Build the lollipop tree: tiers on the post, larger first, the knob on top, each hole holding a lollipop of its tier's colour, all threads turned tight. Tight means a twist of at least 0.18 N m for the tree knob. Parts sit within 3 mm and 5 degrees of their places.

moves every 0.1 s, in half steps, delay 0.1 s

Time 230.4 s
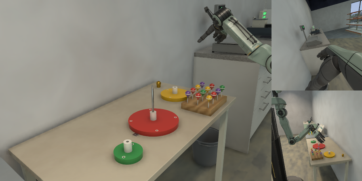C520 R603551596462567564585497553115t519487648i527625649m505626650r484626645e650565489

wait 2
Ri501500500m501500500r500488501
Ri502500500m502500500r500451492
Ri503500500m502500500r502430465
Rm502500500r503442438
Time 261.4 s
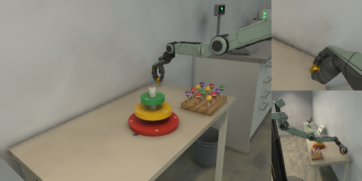C520 R532619634500600500443500582025t519533648i531578650m508577649r487550570e607550546

R500458500e501466498
R500464500e500464500
R500466500m500493498r500502499e500464500
R500466500e500464500
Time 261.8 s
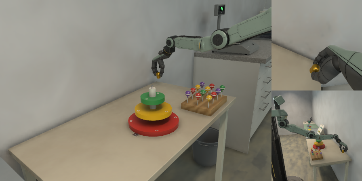C520 R532610634500600500443500582025t519533648i531578650m508577649r487551568e607543546

R500462500e501464498
R500462500e501464498
R501462498e500464500
R501464498e500460500
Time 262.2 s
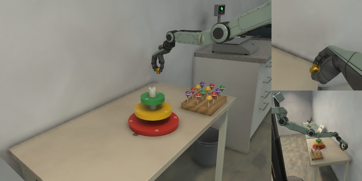C520 R532602634500600500443500582025t519533648i531578650m508577649r487552567e607535546

R500460500e500458500
R500460500e500458500
R500458500e500458500
R500458500e500458500
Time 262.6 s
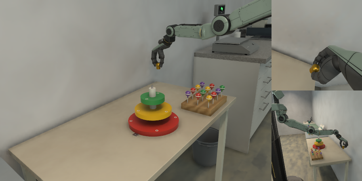C520 R532593634500600500443500582025t519533648i531578650m508577649r487552567e607525546

R500456500e500460500
R500460500e500460500
R500462500e500460500
R500462500e500460500
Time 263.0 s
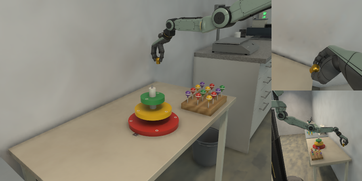C520 R532584634500600500443500582025t519533648i531578650m508577649r487552567e607516546

R500460500e500462500
R502462501e500462500
R502462501e500462500
R500462500e500462500
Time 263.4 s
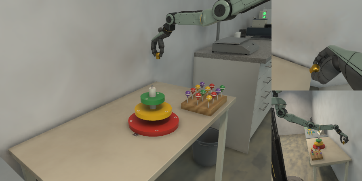C520 R532576634500600500443500582025t519533648i531578650m508577649r487552567e607508546

R500462500e498462499
R500466500e498462499
R500470500e498460499
R501478498e497464501
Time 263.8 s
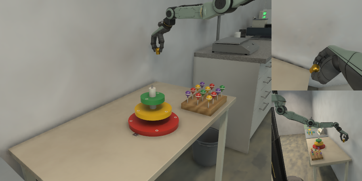C520 R532568634500600500443500582025t519533648i531578650m508577649r487552567e607499546

R501490498e498480499
R500498500
hold
hold
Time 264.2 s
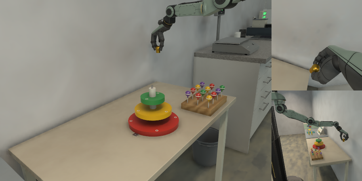C520 R532567634500600500443500582025t519533648i531578650m508577649r487552567e606496546

Rt503517496
hold
R500488496500496500500
R499470488500486500500
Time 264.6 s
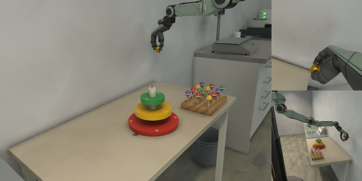C520 R532566634500600500442500581026t520533648i531578650m508577649r487552567e607497546

R497460474500478500500
R493464454500474500500
R492472440500472500500
R490478430498468499500
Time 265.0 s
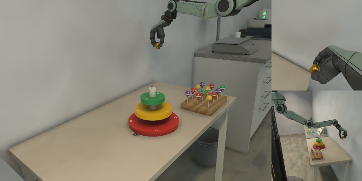C520 R530558625500600501428500569025t520533648i531578650m508577649r487552567e610508541

R488486420498464499500
R486494415498462499500
R486498415498462499500
R486500415498462499500
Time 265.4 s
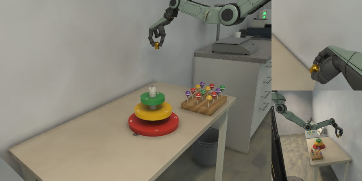C520 R527556607500600501411500546025t520533648i531578650m508577649r487552567e612517534

R487504413498462499500
R487506413497462501500
R486506415497462501500
R486506415498462499500
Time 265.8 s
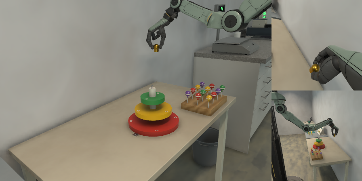C520 R524557588500600501402500519025t520533648i531578650m508577649r487552567e613523527

R487508413498462499500
R487508413498462499500
R486508415498462499500
R486508415498464499500
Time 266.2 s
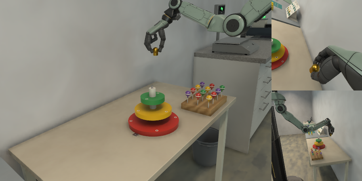C520 R521559569500600501400500490025t520533648i531578650m508577649r487552567e612526522

R486510415498464499500t501518496i499489497m499494498
R488510416498462499500
R488510416498462499500
R486510415498462499500
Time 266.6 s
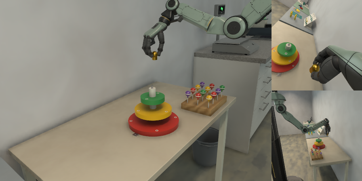C520 R518561551500600501407501462025t519533649i532578650m508577650r487552567e610528516

R488510416498464499500
R490510417498464499500
R488512416497462501500
R487512418498462499500
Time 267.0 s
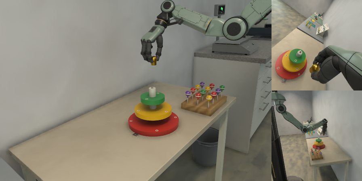C520 R515564532500600501422501437025t519533649i532578650m508577650r487552567e606528511

R489514419498464499500
R489518419498464499500
R488524420498464499500
R491532424499464502500
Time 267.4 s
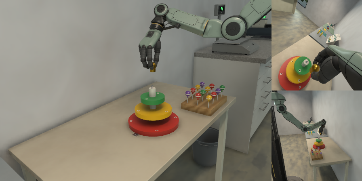C520 R512568514501600500443501418025t519533649i532578650m508577650r487552567e601527505

R492542431499464502500
R493544454500470500500
R497538479500478500500
R501524494
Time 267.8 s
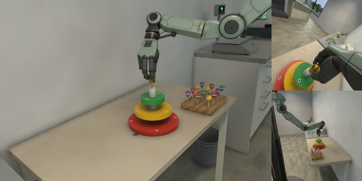C520 R511578503500600501463501407025t519533649i532578650m508577650r487552567e597524501

hold
R502498501500500500500
hold
hold
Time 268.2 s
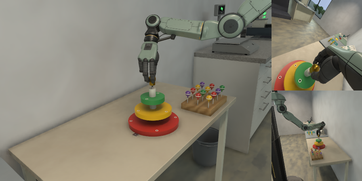C520 R511578503500600501465501407025t519533649i532578650m508577650r487552567e597524501

hold
hold
R500500500
hold
hold
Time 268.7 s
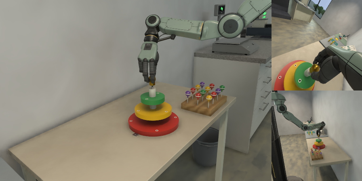C520 R511579503500600501464501407025t519533649i532578650m508577650r487552567e597524501

R500500500
R499504502
R499508502
R500510500
R500512500
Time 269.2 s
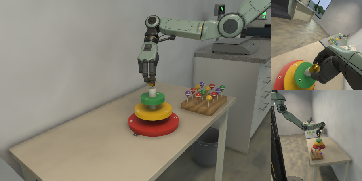C520 R511580503500600501464501407025t519533649i532578650m508577650r487552567e597524501

R500514500
R500508500
hold
hold
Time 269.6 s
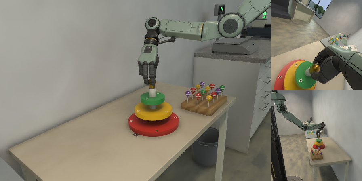C520 R511582503500600501464501407025t519534649i532578650m508577650r487552567e597524501

R499502502500524500500
R499502502500548500500
R500502500499562502500
R500502500499572502500
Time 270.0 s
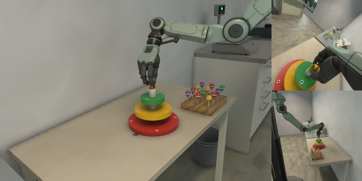C520 R511582503500600500438500422025t519533649i532578650m507576649r487552567e605532498

R500502500500576500500
R498502499500574500500
R498502499502572501500
R498502499502570501500
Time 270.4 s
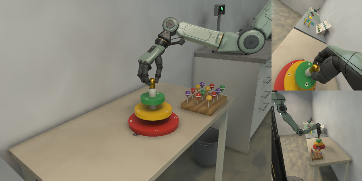C520 R511582503501600500405501467025t519533649i532578650m507576649r487552567e617542490

R498502499501566503500
R498502499501564503500
R496502500502564501500
R496502500502564501500
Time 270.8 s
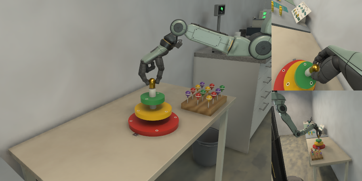C520 R511582503500600500401500517025t519533649i532577650m507576649r487552567e623545484

R496502500502564501500t503518495i497489497m501496499
R496502500500564500500
R496502500500566500500
R496502500502566501500
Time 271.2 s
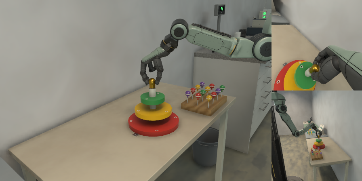C520 R511582503500600499421501562025t518532649i531577650m508576650r487552567e621545479

R496502500503568499500
R496502500503572499500
R496502500502574501500
R495502502500574500500t506519495i498491497m500496498
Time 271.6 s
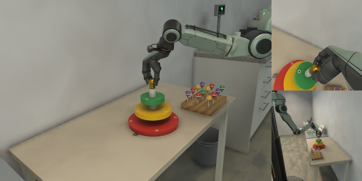C520 R511582503500600500464500593025t517532649i531577650m508576650r487552567e611540475

R495500502501578498500
R495500502501576498500t504513497i499494498m500497499
R495500502501568498500t500503500i500498500m500499500
R495500502500552500500t500499500i501500500m500500501
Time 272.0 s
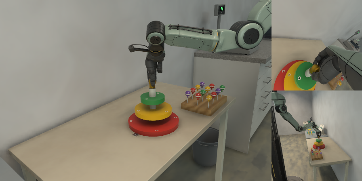C520 R511582502500600500519500598026t516532649i531577650m508577650r487552567e595528473

R496500503500528500500i500501500m500501500
Rt501500500
Rt501500500i500502500m500501499
Rt501497500i500504500m500503500
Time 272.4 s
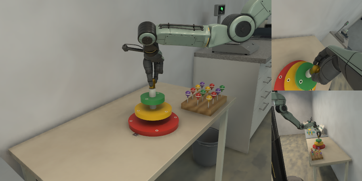C520 R511582503500600500531500595030t516529649i531578650m508579650r487552567e592524473

Rt502495500i500507500m500508500r500498504
Rt503496500m500506500r500497508
R500500500500492500500t502500500r500497508
R500500500500470500500r500499507
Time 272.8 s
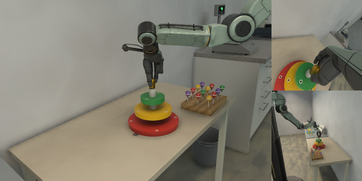C520 R511582503500600500529500596041t519525649i531585650m508585650r487549574e592525473

R501500498500448500500r500499505
R503500499500432500500r500500503
R502500501500424500500
R501500503500422500500r500500501
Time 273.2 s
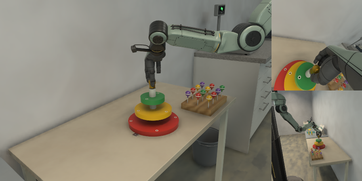C520 R511582503501600500480500598040t519526649i531585650m508585650r487548579e606536474

R500502500499424502500
R500502500499426502500
R500500500499430502500
R502500501499434502500
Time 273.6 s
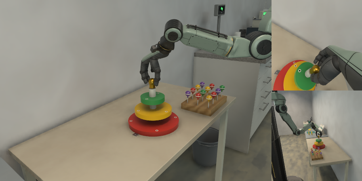C520 R511582503501600500430500572040t519526649i531585650m508585650r487548580e618544478

R502500501499436502500
R500500500499436502500
R500502500498436499500
R499502502498436499500
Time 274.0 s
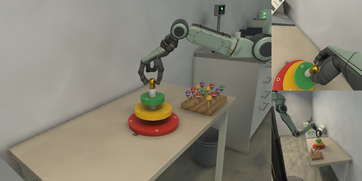C520 R511582503501600501404500530040t519526649i531585650m508585650r487548580e623546482

R499500502497436501500
R500500500497434501500
R500500500498434499500
R499500502498434499500
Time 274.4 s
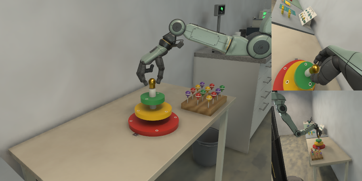C520 R511582503500600501402500480040t519526649i531585650m508585650r487548580e620543488

R499500502498432499500
R500500500498428499500
R500500500498426499500
R499500502499428497500
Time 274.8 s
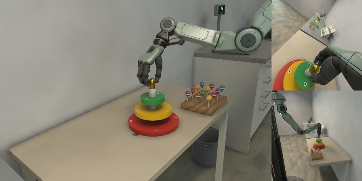C520 R511582503499600501427500432040t519526649i531585650m508585650r487548580e609536496

R500498500499430497500
R500498500498432499500t500502500i500499500m500499500
R500498500498438499500t500506500i500495500m500496500
R500498500499444497500i500495500m500495500
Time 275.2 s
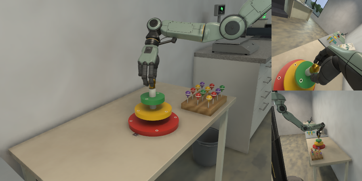C520 R511582503500600500471500404036t519529649i531583650m508584650r487548580e595522502

R501498498501460498500t500506500i500494500m500495500
R502496496500482500500t500505500i500499500m500495500
R502498496500508500500t501507498i499496499m500497499
R501498498500534500500t502520494i498490497m500493497r500500497
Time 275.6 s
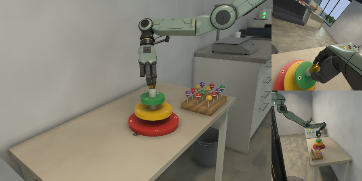C520 R511582502500600500485500401028t519532649i531580650m508578650r487548580e590517503

R503498499500550500500t503528490i498487496m500490495r500500496
R501498498500560500500t504529490i498486496m500489496
R501498498500566500500t505531488i498484495m499488495r500500496
R501498498501570503500t506533488i498483495m499488495
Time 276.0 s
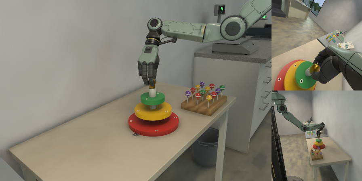C520 R511582503501600500445501416024t518535648i531579650m508577649r487548575e603530499

R499498497501572503500t506531488i498484495r500500497
R499498497500574500500t505530489m500489496r500501497
R497498496500574500500t505528490i498486495m500491496r500501497
R497498496502572501500t505526491i498486496r500501497
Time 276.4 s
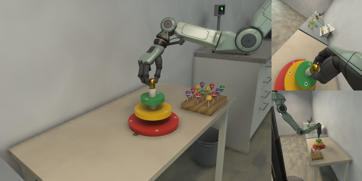C520 R511582503501600500409501458024t518534648i531579650m508576648r487549571e615541492

R497498496501570503500i498487497m500492497r500501497
R497496496501568503500
R496496496502566501500r500502498
R496498496502566501500t506525492i498488496
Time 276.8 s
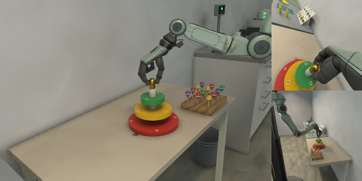C520 R512582503501600500400501508024t518534648i531579650m508576649r487551568e622545485

R496498496502566501500t506523493i498489497m500494498
R495496497502566501500i498490497
R495496497502566501500
R495498497502566501500
